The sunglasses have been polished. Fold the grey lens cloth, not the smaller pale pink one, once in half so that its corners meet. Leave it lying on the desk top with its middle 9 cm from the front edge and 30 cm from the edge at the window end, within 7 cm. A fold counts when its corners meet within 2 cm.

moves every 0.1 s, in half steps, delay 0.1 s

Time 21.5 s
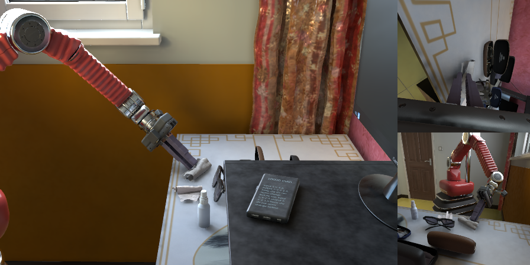C523 R501667579571562467554421470012

R478470507503500505500
R481468502504500511500
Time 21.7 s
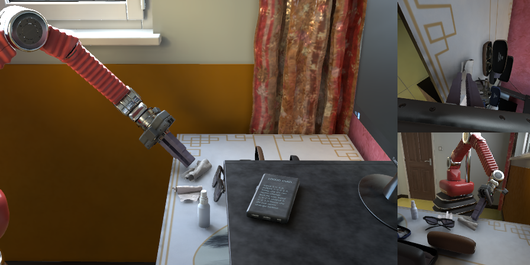C523 R499664580571562467554421470012

R487466495508500520500
R490468489510500529500
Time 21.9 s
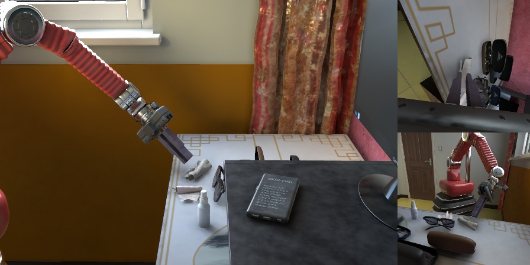C523 R496661580567567469559426469012

R494464484513502532500
R495464486513500532500
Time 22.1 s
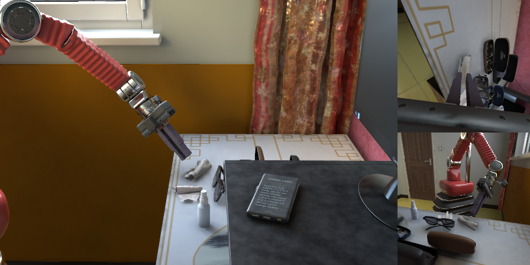C523 R496657578559575471567434465012

R495468486513500530500
R496472489510500527500
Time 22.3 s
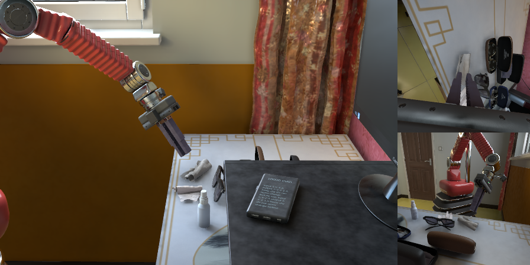C523 R496655577553581474572441464012

R495482495506500516500
R498490500503500507500
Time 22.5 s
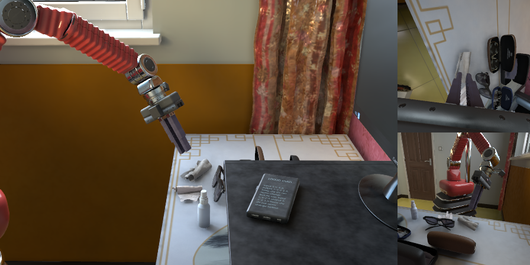C523 R495652576546586477577449462012

R498498500
hold
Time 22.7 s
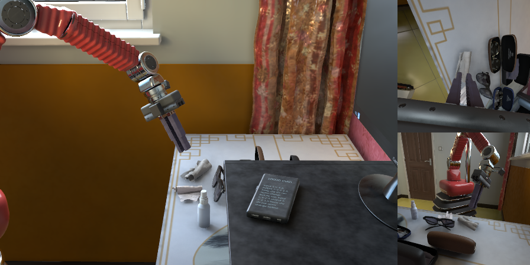C523 R495652576545587478577450461012

hold
R491486504500500500538
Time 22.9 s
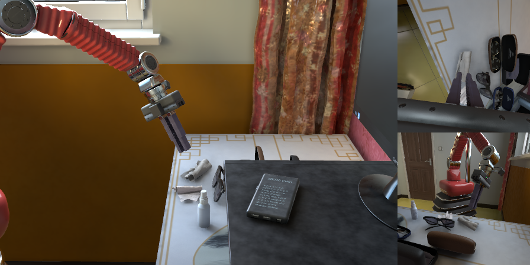C523 R495652576545587477577450461012

R481472510
R472454516
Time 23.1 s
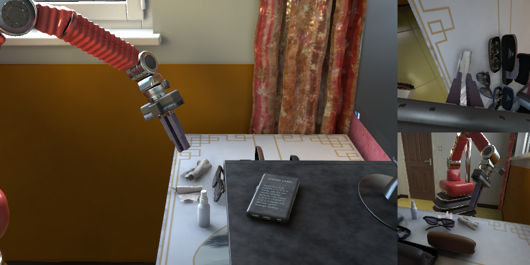C523 R493650577545587478577450461012

R465446518
R467450517
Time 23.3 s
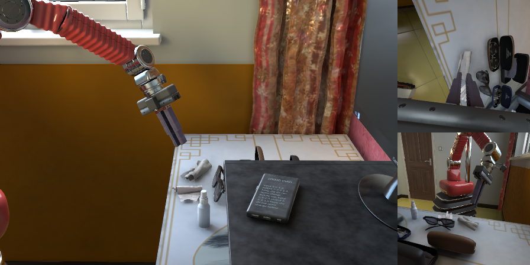C523 R491646578545587478577450461015

R476462513
R488482505
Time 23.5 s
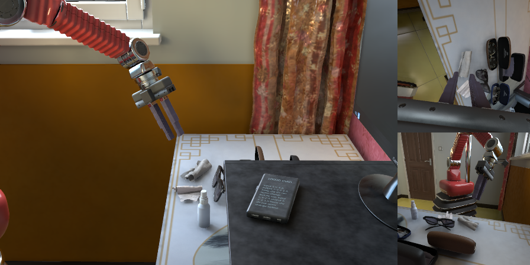C523 R487641580545587478577450461037

hold
hold
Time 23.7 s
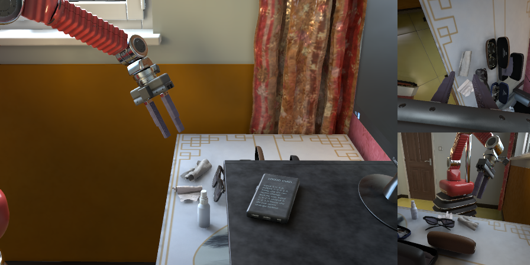C523 R487640580545587478577450461050

hold
hold
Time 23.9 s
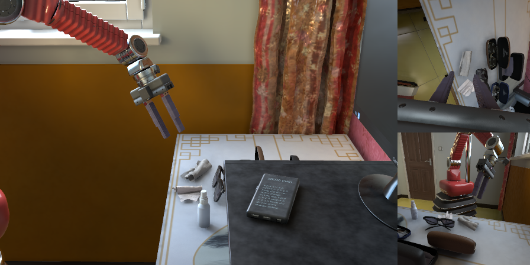C523 R487640580545587478577450461050

hold
hold
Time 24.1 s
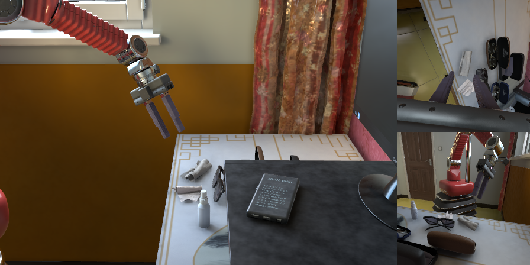C523 R487640580545587478577450461050

hold
hold
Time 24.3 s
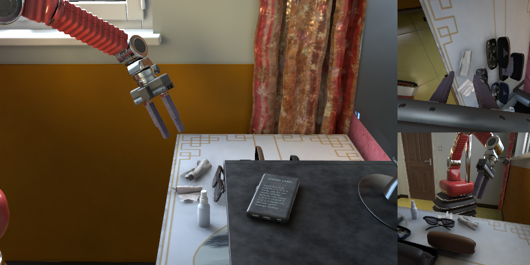C523 R487640580545587478577450461050

hold
hold
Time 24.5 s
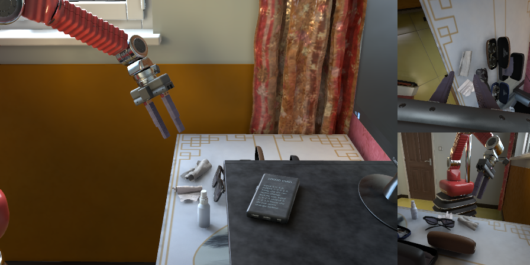C523 R487640580545587478577450461050

done
